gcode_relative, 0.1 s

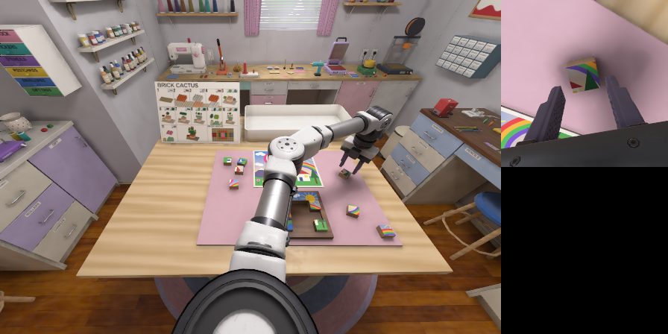R 732 -445 64, 0 1 -100, -81 -59 0, 46. Base. Camera 251 -6 577, 70 -5 -71, -7 -100 0

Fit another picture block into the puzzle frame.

G91 G1 X0.0 Y0.0 Z0.0 A-0.2 B0.1 C-0.1 S46.1
